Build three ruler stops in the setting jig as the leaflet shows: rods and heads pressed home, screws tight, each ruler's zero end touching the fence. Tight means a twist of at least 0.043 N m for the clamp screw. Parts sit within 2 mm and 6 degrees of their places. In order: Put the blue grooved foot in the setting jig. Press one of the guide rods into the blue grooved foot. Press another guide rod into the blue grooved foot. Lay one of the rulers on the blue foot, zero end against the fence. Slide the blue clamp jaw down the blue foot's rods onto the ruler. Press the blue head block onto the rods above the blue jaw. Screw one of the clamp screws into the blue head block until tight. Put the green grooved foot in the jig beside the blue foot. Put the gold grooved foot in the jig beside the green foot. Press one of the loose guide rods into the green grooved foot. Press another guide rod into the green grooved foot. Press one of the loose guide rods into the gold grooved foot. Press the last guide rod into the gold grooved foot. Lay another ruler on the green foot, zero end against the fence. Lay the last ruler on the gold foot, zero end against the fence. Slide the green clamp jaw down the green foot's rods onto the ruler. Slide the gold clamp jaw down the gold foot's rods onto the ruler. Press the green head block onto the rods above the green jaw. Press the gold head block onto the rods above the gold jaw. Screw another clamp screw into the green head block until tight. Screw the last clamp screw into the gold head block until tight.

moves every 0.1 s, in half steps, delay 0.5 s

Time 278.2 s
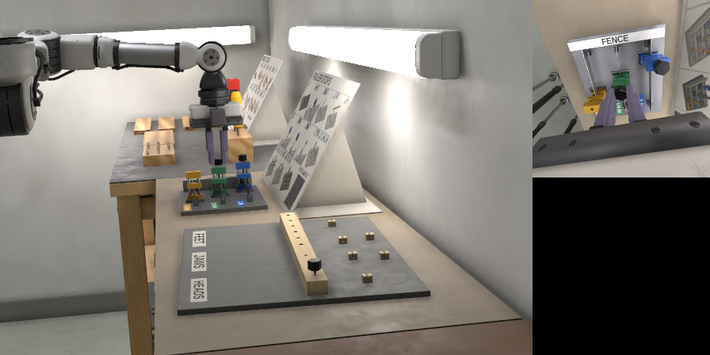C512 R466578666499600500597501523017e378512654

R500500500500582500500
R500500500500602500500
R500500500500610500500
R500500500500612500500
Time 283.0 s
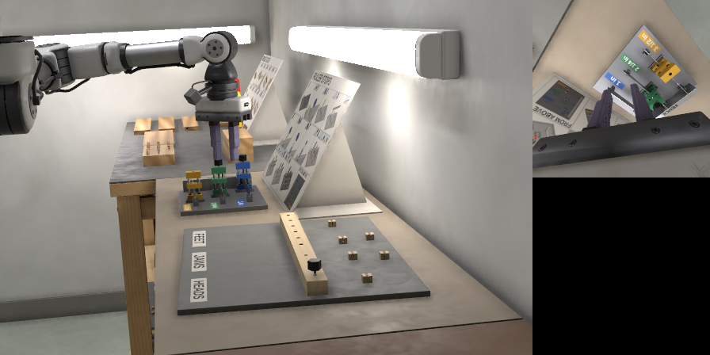C512 R473572643499600501410499543030e383519655

R533506397498450499500
R531504396498450499500
R531504398500452500500
R531506398500452500500
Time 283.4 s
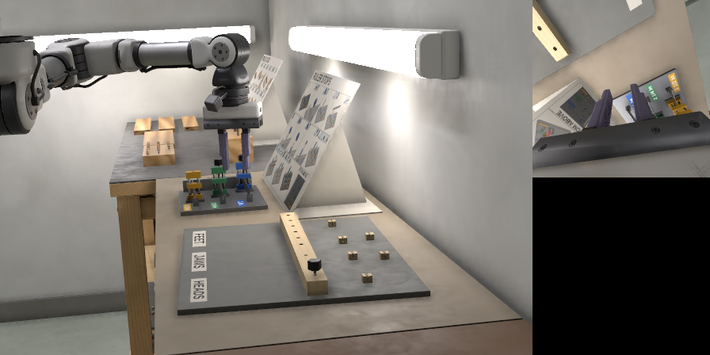C512 R479573622499600501401499511030e394517654

R533506397498452499500
R533504397498452499500
R533504397498452499500
R533506397500452500500
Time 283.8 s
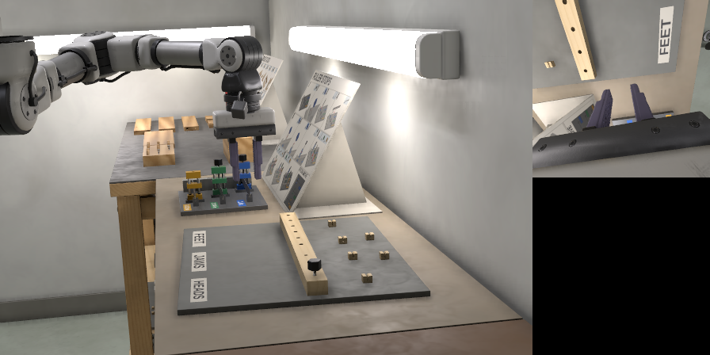C512 R486574601500600500403500477030e409514651

R533506397500452500500
R533504397498452499500
R531506398498452499500
R531506398498452499500
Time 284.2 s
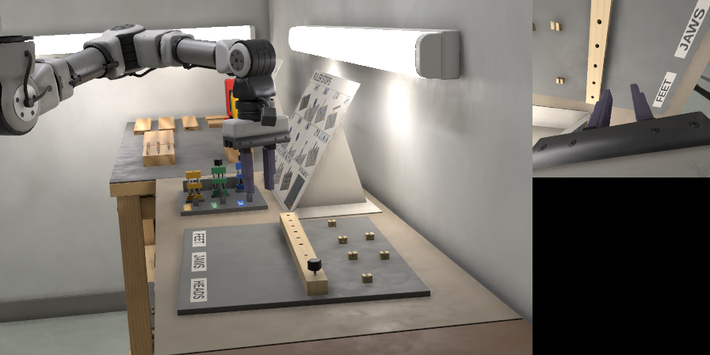C512 R492575580500600501416500446030e426512644

R533506397500452500500
R533506397500452500500
R533506397498452499500
R531508398498452499500
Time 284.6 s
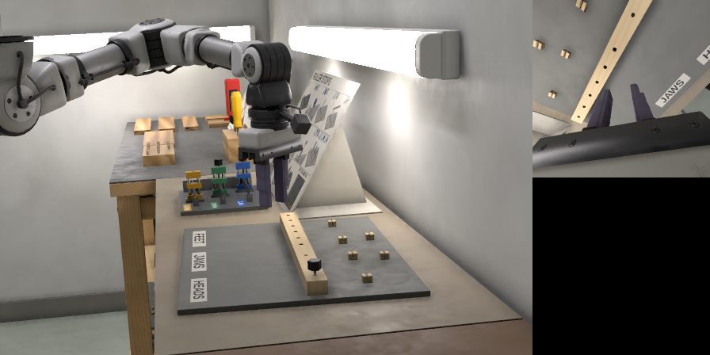C512 R498577559500600501438500421030e443510632

R530510400501452498500
R529514404501454498500
R524518425498462499500
R517520448498474499500
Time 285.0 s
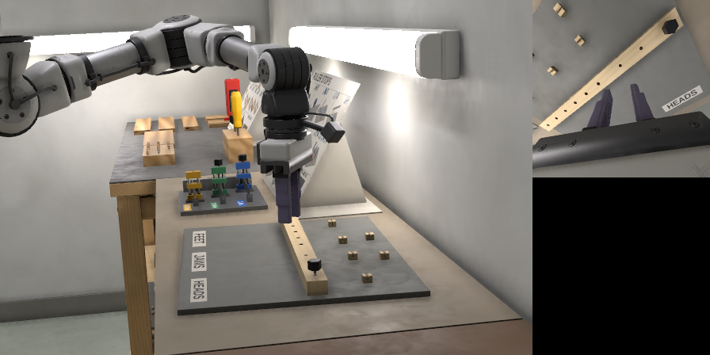C512 R504578538499600501468501405030e457509617

R509514474498486499500
hold
hold
hold
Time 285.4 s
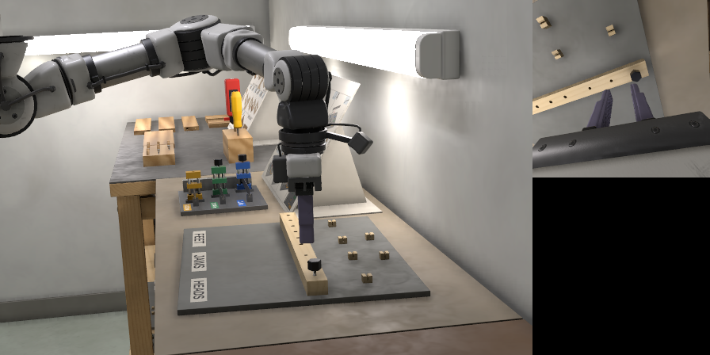C512 R510580519500600501500501400030e467509599

hold
R500512500
R500526500500502500500
R498532499
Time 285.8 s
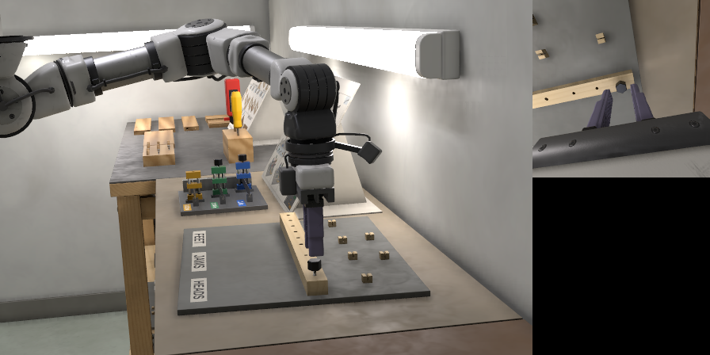C512 R512583514500600500509500400030e470511592

R500526500
R500514500
hold
hold
